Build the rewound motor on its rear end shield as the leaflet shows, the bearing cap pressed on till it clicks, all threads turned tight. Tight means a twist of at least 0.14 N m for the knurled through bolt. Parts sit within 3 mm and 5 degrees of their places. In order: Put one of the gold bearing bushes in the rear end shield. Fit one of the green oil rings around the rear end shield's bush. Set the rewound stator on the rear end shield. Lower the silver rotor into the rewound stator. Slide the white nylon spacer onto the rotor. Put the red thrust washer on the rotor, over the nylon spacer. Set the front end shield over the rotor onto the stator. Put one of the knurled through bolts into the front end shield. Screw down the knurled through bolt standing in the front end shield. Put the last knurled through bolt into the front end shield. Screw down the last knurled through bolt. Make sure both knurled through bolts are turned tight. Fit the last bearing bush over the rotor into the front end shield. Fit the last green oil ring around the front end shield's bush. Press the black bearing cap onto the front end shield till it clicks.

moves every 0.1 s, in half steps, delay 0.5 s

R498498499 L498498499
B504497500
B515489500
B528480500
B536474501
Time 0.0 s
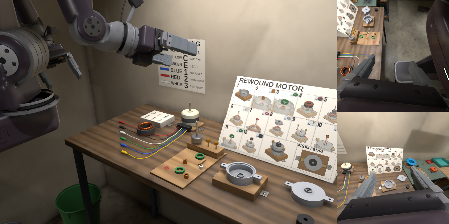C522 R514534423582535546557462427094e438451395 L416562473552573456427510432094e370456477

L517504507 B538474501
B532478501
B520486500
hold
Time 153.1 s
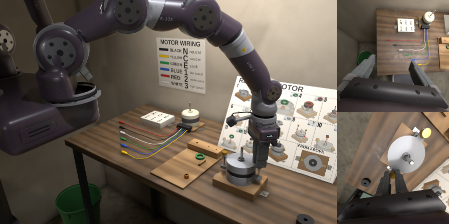C522 R569619431500600499509501600017e522512420 L411574537538587533565500424094e381461492

R500498500500614497500
R498498499498612499500
R498498499500612500500
R498498499498612499500
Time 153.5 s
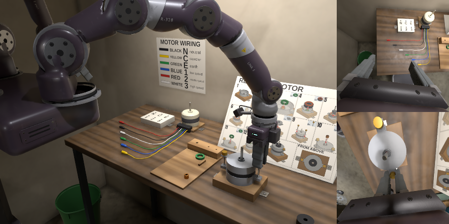C522 R569619431500600500580501561017e522512420 L411574537538587533565500424094e381461492

R498498499498614499500
R498498499498612499500
R498498499500604500500
R498498499500566500500
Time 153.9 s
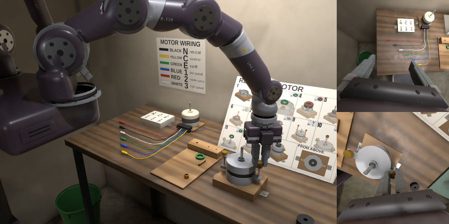C522 R569619431500600500598500482017e522512419 L411574537538587533565500424094e381461492

R498498499500526500500
hold
hold
R498498499500452500510
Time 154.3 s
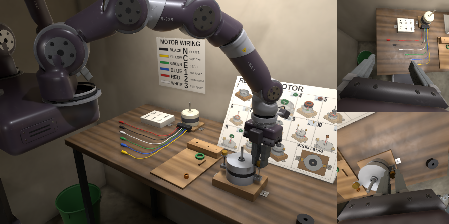C522 R570619431500600500562500421017e522512419 L411574537538587533565500424094e381461491

R498498499500406500507
R498496499501388498500
R497496500501388498500
R496496499500388500500
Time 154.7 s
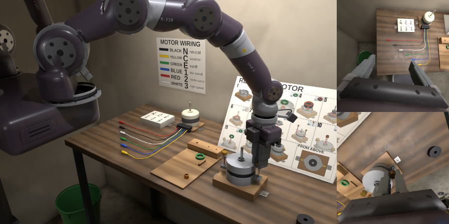C522 R570619431500600500544500410017e522513419 L411574537538587533565500424094e381461491

R497496500500388500500
R497496500502388501500
R498498499502388501500
R498498499500388500500
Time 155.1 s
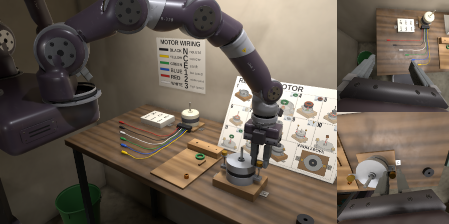C522 R570619431500600500589500455024e522512419 L411574537538587533565500424094e381461491

R497498500500388500500
R497498500502388501500
R498498499502388501500
R498496499500388500500
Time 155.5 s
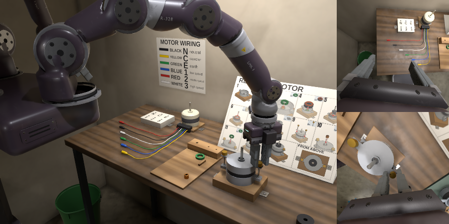C522 R570619431500600500589500545024e522512419 L411574537538587533565500424094e381461491

R497498500500388500500
R497498500502388501500
R498498499502388501500
R497498497501388498500
